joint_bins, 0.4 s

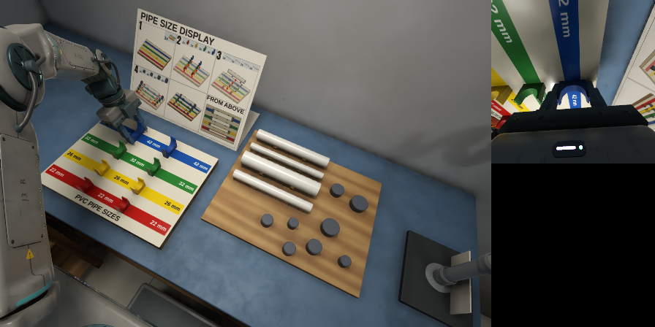R joints -41 57 -6 75 -10 59 -47, 557 314 843, 0 -30 -95, 100 1 0, 51. Torso joints 536. Base. Camera 209 -158 1493, 53 17 -83, 43 -90 9

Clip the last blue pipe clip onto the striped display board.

128 128 128 128 128 128 128 140 128 128 128 128
